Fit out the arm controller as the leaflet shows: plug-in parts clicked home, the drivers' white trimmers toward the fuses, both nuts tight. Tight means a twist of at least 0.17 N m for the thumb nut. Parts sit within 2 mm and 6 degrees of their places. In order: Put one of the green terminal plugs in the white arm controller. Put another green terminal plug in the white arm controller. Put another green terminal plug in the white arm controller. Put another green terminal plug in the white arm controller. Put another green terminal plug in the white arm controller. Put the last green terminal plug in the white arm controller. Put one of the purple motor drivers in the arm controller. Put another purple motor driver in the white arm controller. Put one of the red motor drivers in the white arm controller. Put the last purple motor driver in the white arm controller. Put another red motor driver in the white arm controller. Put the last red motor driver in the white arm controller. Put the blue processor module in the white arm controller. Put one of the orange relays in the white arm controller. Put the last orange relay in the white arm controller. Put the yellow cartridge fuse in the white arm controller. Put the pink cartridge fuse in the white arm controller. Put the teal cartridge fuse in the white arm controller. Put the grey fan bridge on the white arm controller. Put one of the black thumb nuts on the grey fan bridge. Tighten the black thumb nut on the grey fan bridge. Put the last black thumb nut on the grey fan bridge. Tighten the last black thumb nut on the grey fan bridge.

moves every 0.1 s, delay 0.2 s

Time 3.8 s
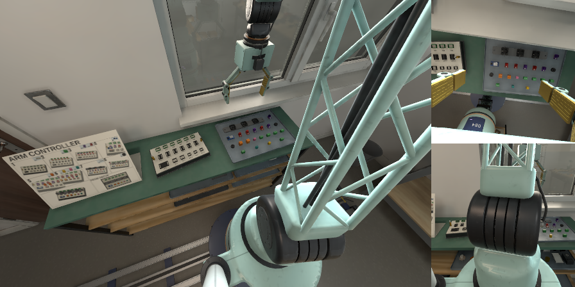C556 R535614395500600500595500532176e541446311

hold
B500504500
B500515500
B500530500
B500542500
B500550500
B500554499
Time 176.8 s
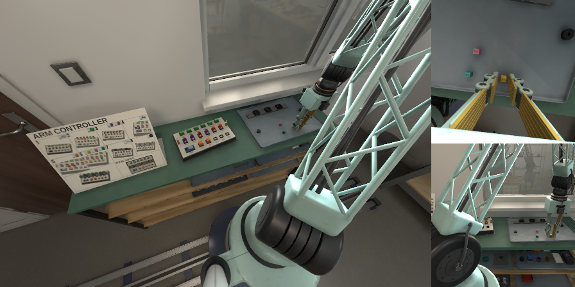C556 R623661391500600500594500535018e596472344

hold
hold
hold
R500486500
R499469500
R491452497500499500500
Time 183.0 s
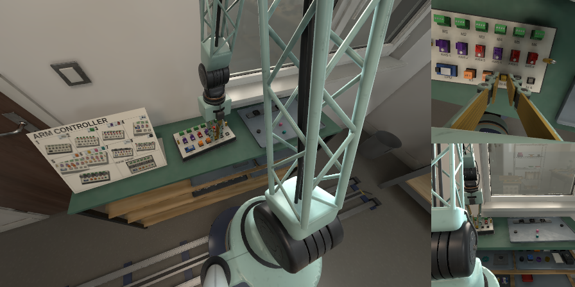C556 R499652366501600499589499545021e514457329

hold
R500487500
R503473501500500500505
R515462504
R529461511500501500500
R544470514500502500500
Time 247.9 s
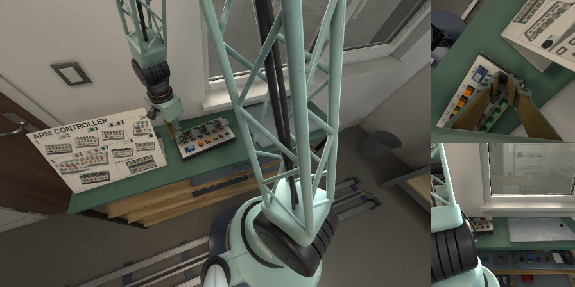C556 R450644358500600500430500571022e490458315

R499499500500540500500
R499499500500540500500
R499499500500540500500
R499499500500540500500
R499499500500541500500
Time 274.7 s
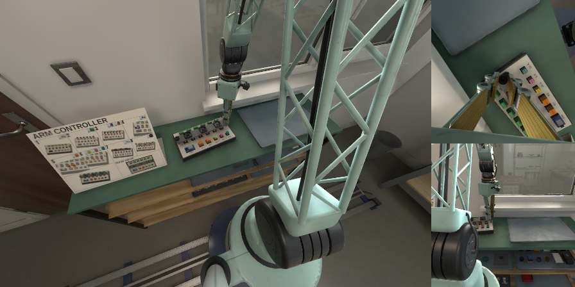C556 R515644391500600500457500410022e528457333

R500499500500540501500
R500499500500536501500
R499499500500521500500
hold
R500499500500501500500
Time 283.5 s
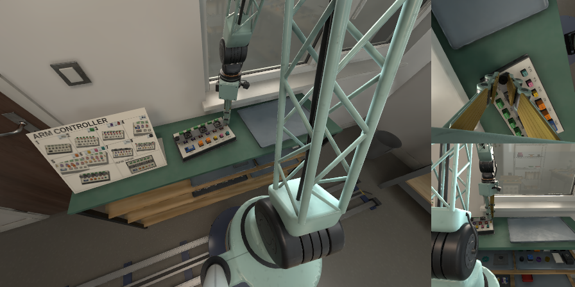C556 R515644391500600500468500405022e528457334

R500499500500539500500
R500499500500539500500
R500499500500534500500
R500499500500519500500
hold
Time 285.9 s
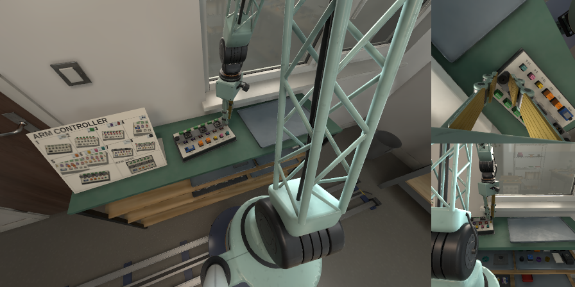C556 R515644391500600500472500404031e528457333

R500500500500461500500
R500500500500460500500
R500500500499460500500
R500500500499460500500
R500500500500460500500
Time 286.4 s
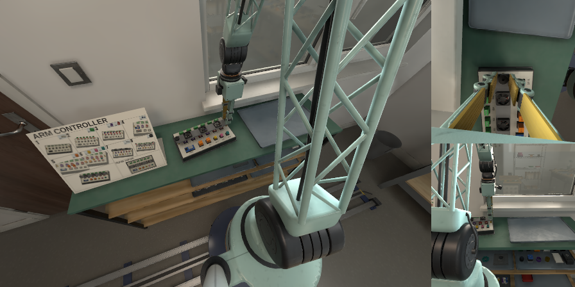C556 R515644391500600500546500411031e528457333

R500500499500459500500
R500500499500459500500
R500500500500459500500
R500499500500460500500
R500500500500460500500
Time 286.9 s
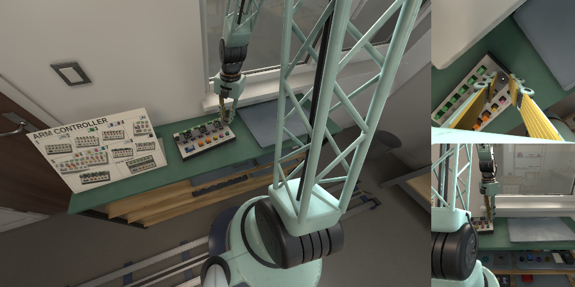C556 R515644391500600500595500470031e528457333

R500500500500460500500
R500500500500459500500
R500500500500459500500
R500500500500460500500
R500500500500460500500
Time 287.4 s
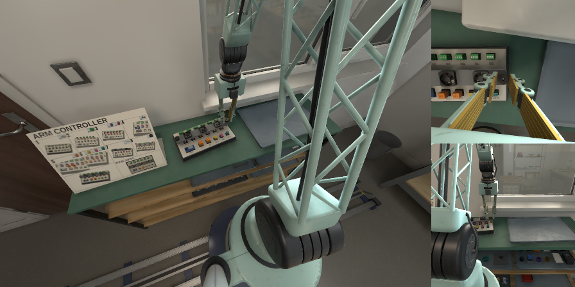C556 R515644391500600500589500546031e528457333

R500500500500459500500
R500500500500460500500
R500500500500461500500
R500500500500461500500
R500500500500461500500
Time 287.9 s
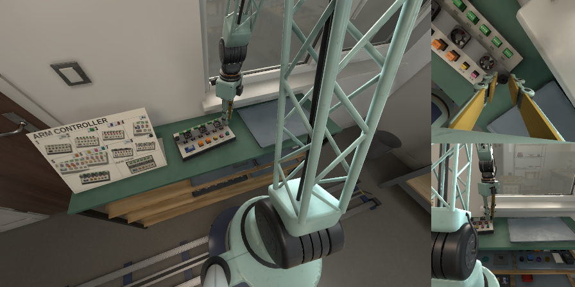C556 R515644391500600500531500595031e528457333

R500500500500461500500
R500500500500461500500
R500500500500461500500
R500500500500461500500
R501500501500461500500
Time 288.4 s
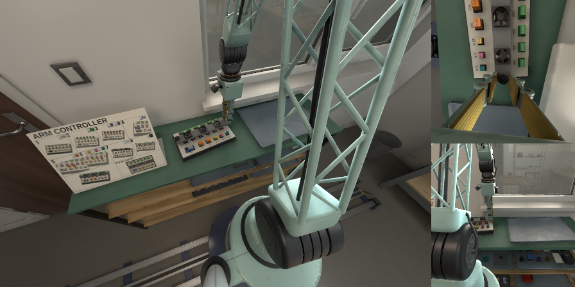C556 R515644391500600500457500590031e528457333

R501500501500461500500
R500500500500461500500
R499500499500469500482
R500500500500485500500
hold
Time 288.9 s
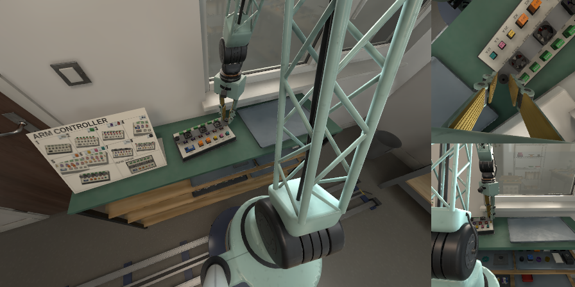C556 R515644391500600500407500538031e528457333

R500500500500500500500
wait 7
R500501500
hold
hold
R500501500500517500500
R500501500500534500500
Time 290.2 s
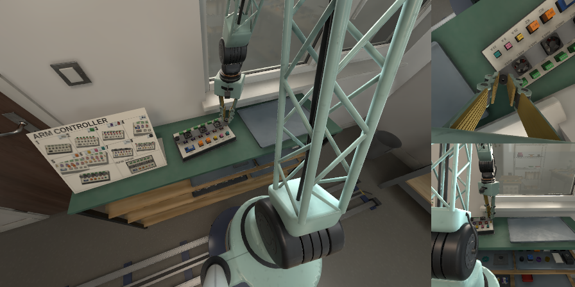C556 R515644391500600500405500531022e528457333

R501501500500540500500
R501501500500540500500
R501501500500539500500
R500501500500539500500
R501501500500540500500
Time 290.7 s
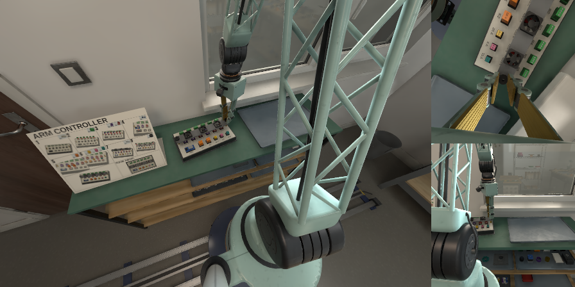C556 R515644391500600500441500581022e528457333

R501501500500540500500
R501501500500540500500
R501501500500540500500
R501501500500540499500
R501501500500539499500
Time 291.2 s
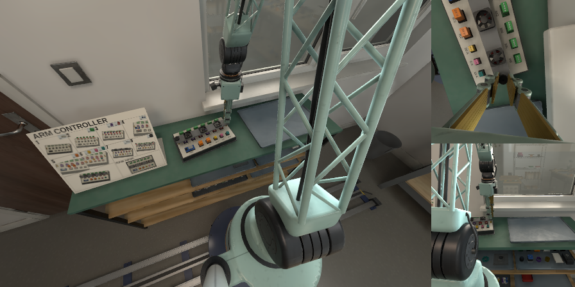C556 R515644391500600500512500599022e528457333

R501500499500539500500
R501500499500540500500
R501500499500541500500
R501500499500541500500
R501500499500542500500
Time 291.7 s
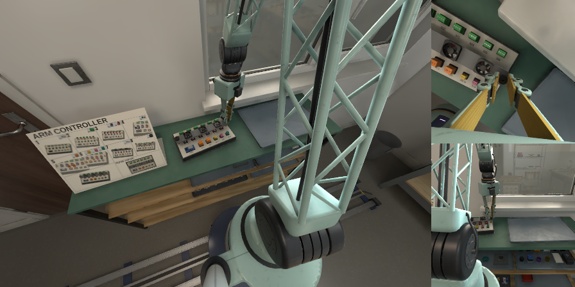C556 R515644391500600500577500564022e528457333

R501500499499542500500
R500500499499541500500
R500500499500541500500
R500500499500541500500
R500500499500541500500
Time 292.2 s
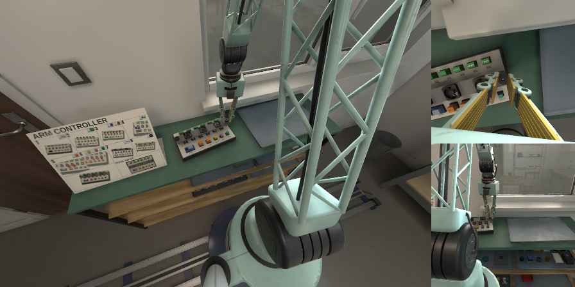C556 R515644391500600500599500490022e528457333

R500500499500541500500
R500500499500541500500
R500500499500541500500
R500500499500541500500
R500500499500541500500
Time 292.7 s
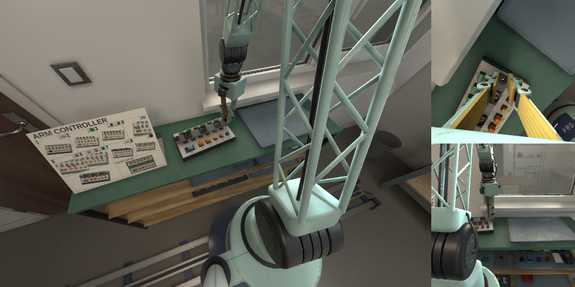C556 R515644391500600500563500422022e528457333

R500500499500541501500
R500500500500540501500
R500500500500539500500
R499500500500539500500
R499500500500539500500
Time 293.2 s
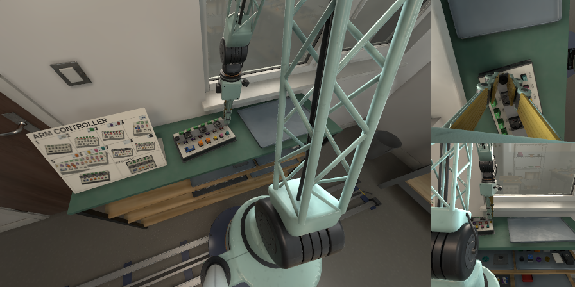C556 R515644391499600500490500401022e528457333

R500500500500539500500
R500500500500539500500
R500500500500539500500
R500500500500534500500
R500500500500519500500
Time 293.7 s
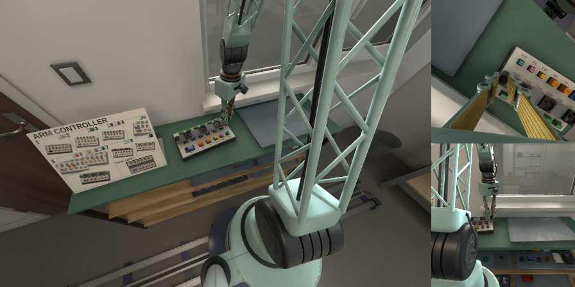C556 R515644391500600500425500434022e528457333

hold
hold
R500500500500500500510
R500500500500500500509
hold
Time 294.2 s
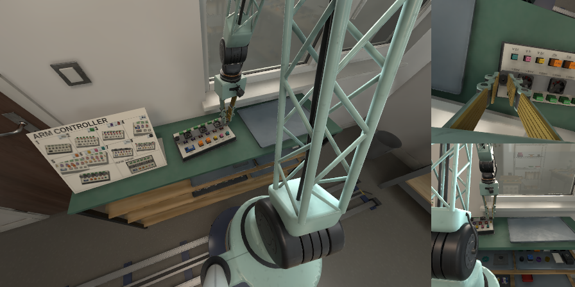C556 R515644391500600500411500454022e528457333

hold
hold
R500500500500488500500
R500500500500472500500
R500501500500463500500
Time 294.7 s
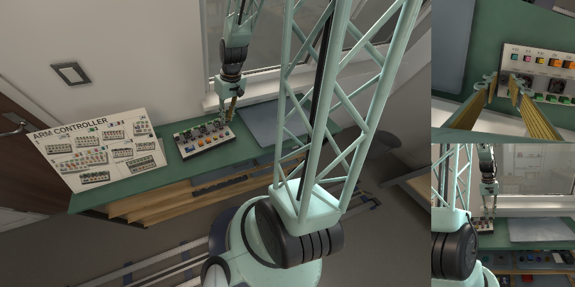C556 R515644391500600500412500452031e528457333

R500501500500460500500
R500500500500460500500
R500500500500461500500
R500500500500461500500
R500500500500461500500
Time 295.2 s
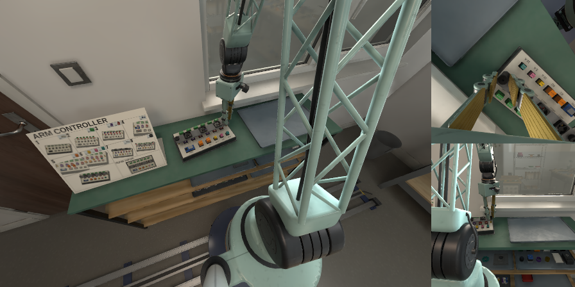C556 R515644391500600500465500406031e528457334

R500500500500461500500
R500500500500460500500
R500500500500460500500
R500500500500460500500
R500500501500460500500
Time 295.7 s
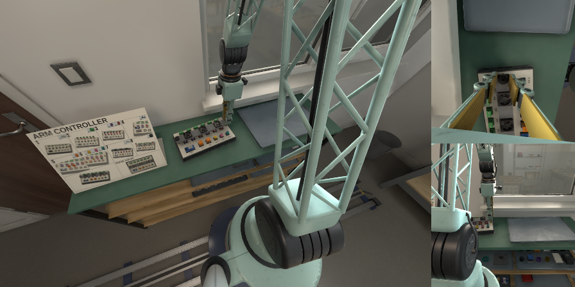C556 R515644391500600500539500408031e528457334

R500500500499459500500
R500500500499459500500
R500500500500459500500
R500500499500460500500
R500500499500460500500
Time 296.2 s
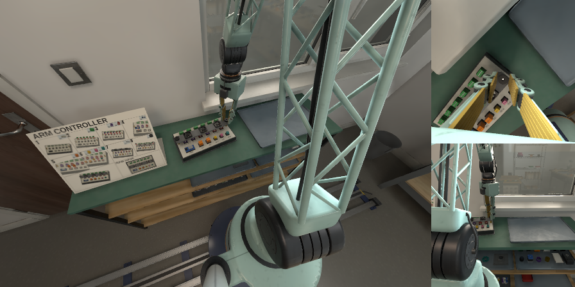C556 R515644391500600499593500463031e528457334

R500500500500460500500
R500500500500459500500
R500500500500459500500
R500500500500460500500
R500500500500460500500
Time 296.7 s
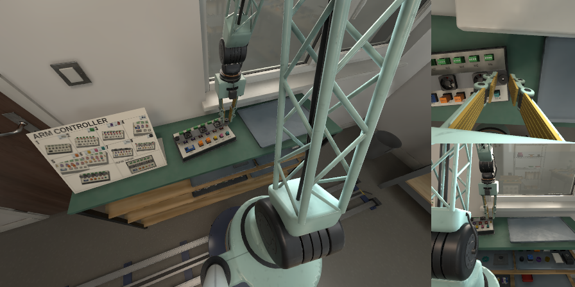C556 R515644391500600500592500539031e528457334

R500500500500460500500
R500500500500460500500
R500500500500460500500
R500500501500460500500
R500500500500461500500
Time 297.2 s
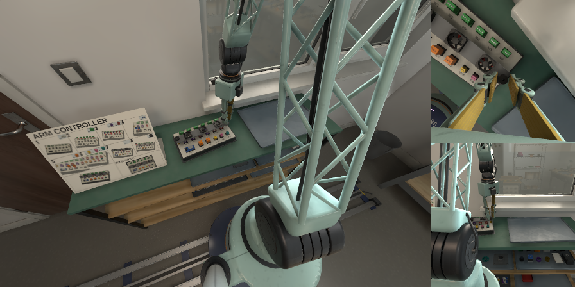C556 R515644391500600500538500592031e528457334

R500500500500462500500
R500500500500461500500
R500500500500461500500
R500500500500461500500
R500500500500461500500
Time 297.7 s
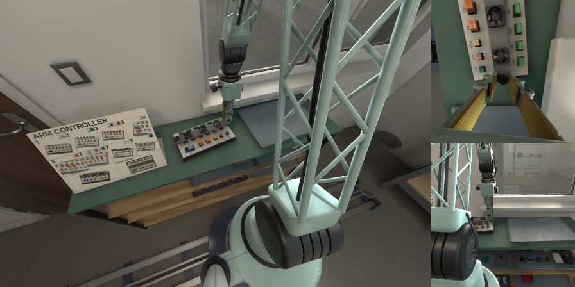C556 R515644391500600500464500593031e528457334

R500500500500461500500
R500500500500461500500
R500500501500463500482
R500500500500476501500
hold
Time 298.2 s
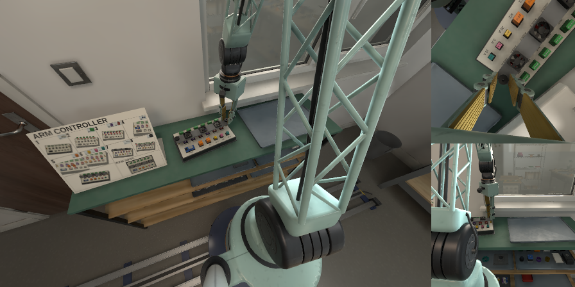C556 R515644391500600500410500544031e528457334

R500500500500499500500
hold
hold
R500500500500517500500
R500500500500534500500
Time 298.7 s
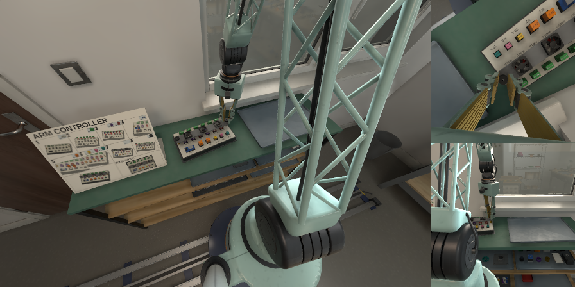C556 R515644391500600500405500530022e528457334

R500500500500540500500
R500500500500539500500
R500500500500539500500
R500500500500539500500
R501500500500539500500
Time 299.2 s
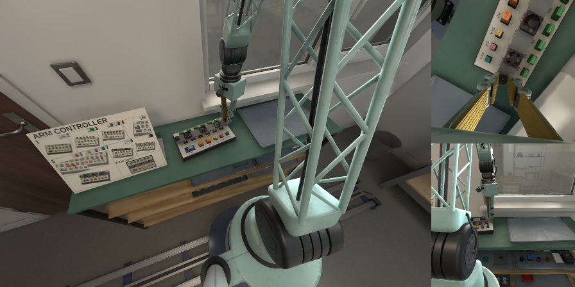C556 R515644391500600500441500581022e528457334

R501500500500539500500
R501500500500539500500
R500500500500539500500
R500500500500539500500
R501499500500539500500
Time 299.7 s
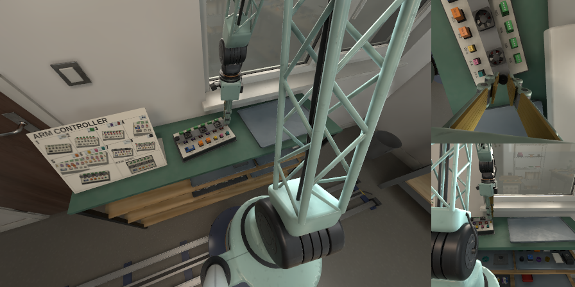C556 R515644391500600500513500599022e528457334

R501499500500539500500
R501499500500540500500
R500499499500540500500
R500499499500541500500
R500499499500541500500
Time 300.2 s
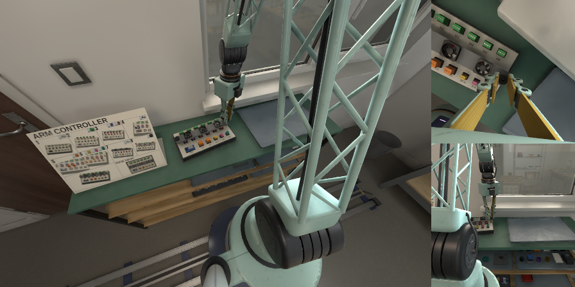C556 R515644391500600500578500563022e528457334

R501499499500541500500
R501499499500541500500
R500499499500541500500
R500499499500540500500
R500499499500540500500
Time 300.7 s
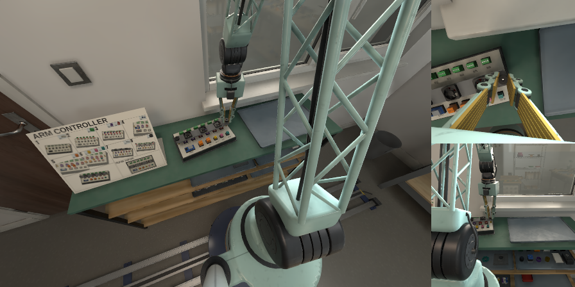C556 R515644391500600500599500489022e528457334

R500499499500541500500
R500499499500541500500
R500499499500541500500
R500499499500540500500
R500499500500540500500
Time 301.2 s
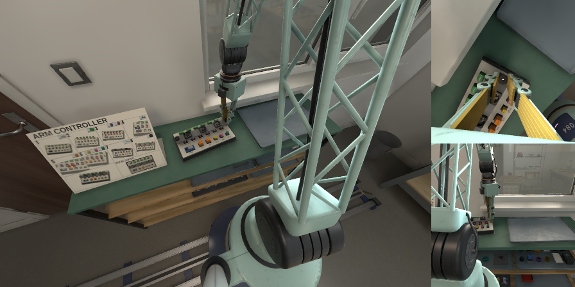C556 R515644391500600500563500422022e528457334

R500499500500541500500
R500499500500540500500
R500499500500539500500
R500499500500539500500
R500499500500539500500
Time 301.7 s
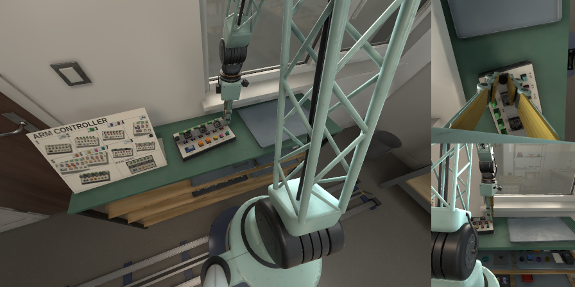C556 R515644391500600500490500400022e528457334

R500499500500539500500
R500499500500539500500
R500499500500540500500
R500499500500535500500
R500499500500519500500
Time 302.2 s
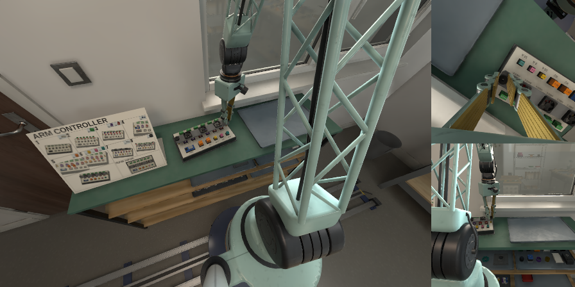C556 R515645391500600500425500434022e528457334

hold
hold
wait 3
R500498500
hold
hold
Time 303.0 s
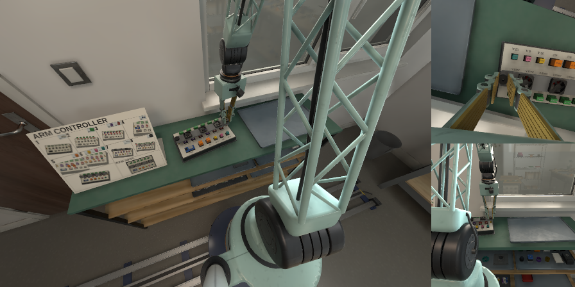C556 R515645391500600500411500455022e528457334

R500498500500500500510
R500498500500500500509
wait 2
R500500500500495500500
R500500500500480500500
R500500500500466500500
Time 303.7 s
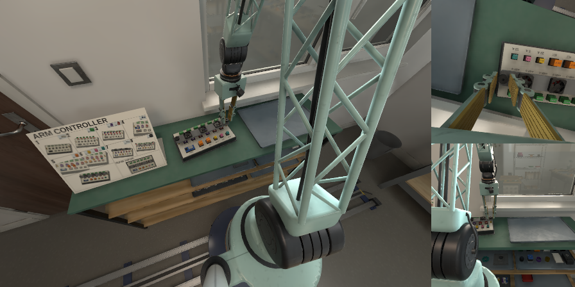C556 R515644391500600500411500454031e528457333

R500500500500461500500
R500500500500461500500
R500500500500461500500
R500500500500461500500
R500500499500460500500
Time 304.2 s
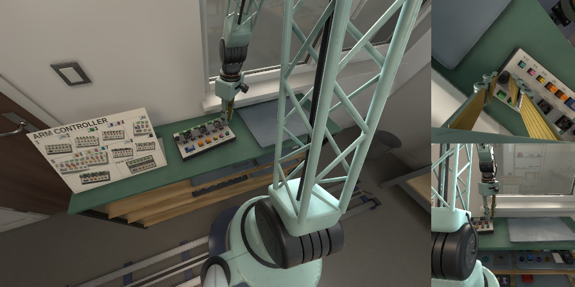C556 R515644391500600500457500410031e528457333

R500500500500460500500
R500500500500460500500
R500500500500460500500
R500500500500460500500
R500500500500460500500
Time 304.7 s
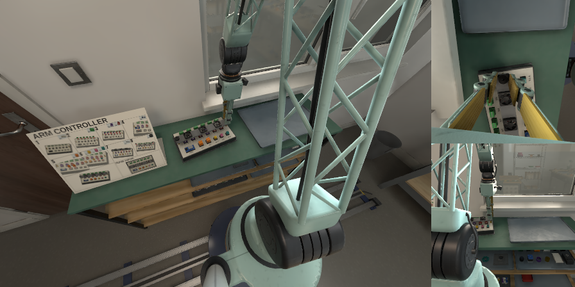C556 R515644391500600500533500406031e528457333

R500500500499460500500
R500500500499460500500
R500500500500460500500
R500500500500459500500
R500500500500460500500
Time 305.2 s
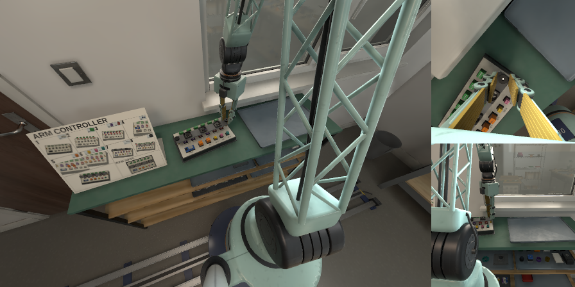C556 R515644391500600499590500455031e528457334

R500500500500460500500
R500500499500460500500
R500500500500460500500
R500500500500459500500
R500500500500459500500
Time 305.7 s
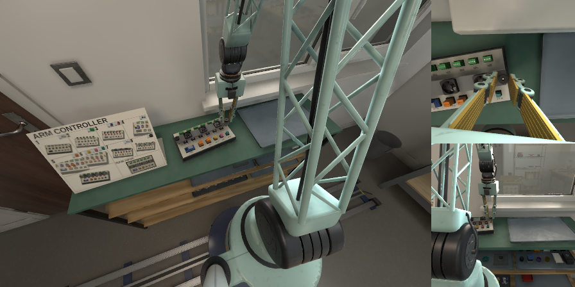C556 R515644391500600500595500531031e528457333

R500500500500460500500
R500500500500460500500
R500500500500461500482
R500500500500474500500
R500500500500490500500
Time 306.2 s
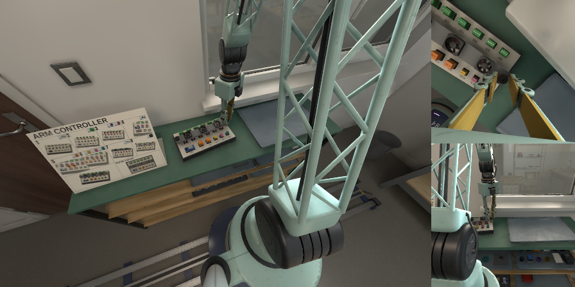C556 R515644391500600500546500589031e528457333

hold
hold
hold
hold
hold
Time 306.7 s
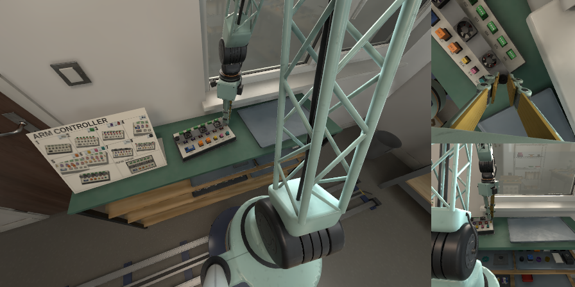C556 R515644391500600500530500595022e528457333

R500500500500517500500
R500500500500534500500
R500500500500539500500
R500500500500539500500
R500500500500540500500
R500500500500540500500
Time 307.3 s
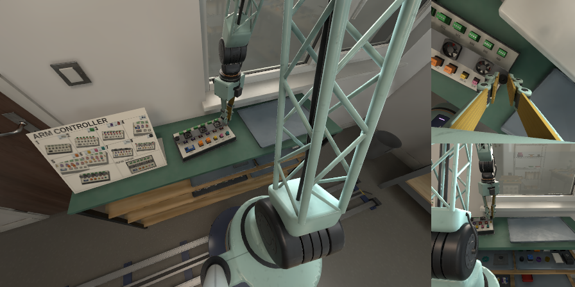C556 R515644391500600500576500565022e528457334

R500500500500539500500
R500500500500539500500
R500500500500539500500
R500500500500539500500
R500500500500540500500
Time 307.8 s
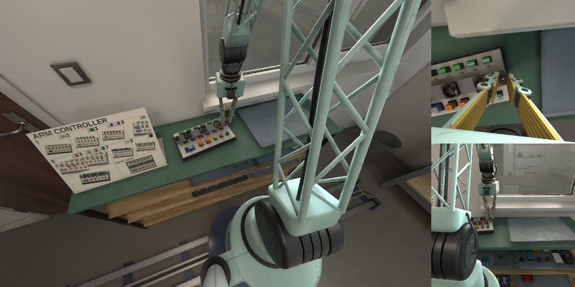C556 R515644391500600500600500494022e528457334

R500500500500540500500
R500500500500539500500
R500500500500539500500
R500500500500539500500
R500500500500539500500
